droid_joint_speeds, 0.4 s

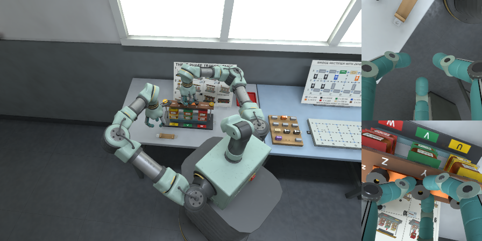R joints 91 40 -73 102 -137 137 164, 490 -206 200, 0 -1 -100, 88 47 -1, 16, tips 0 -17 146, 14 3 144, -9 15 145. L joints 121 18 -107 96 -92 98 -123, 471 52 250, 0 0 -100, -96 -27 0, 33, tips 0 25 147, 21 -12 147, -21 -12 146. Torso joints 317. Base. Camera -120 389 1175, 45 -39 -81, -69 -72 -3

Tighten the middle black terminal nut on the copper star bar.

[0.00, 0.00, 0.00, 0.01, -0.01, 0.00, 0.03, 0.95, 0.003, -0.011, 0.009, 0.018, 0.005, 0.019, -0.014, 0.005, 0.013, 0.00, 0.00, 0.00, 0.00, 0.00, 0.00, 0.00, 0.77, 0.000, 0.000, 0.000, 0.000, 0.000, 0.000, 0.000, 0.000, 0.000, 0.000, 0.000, 0.000, 0.002]
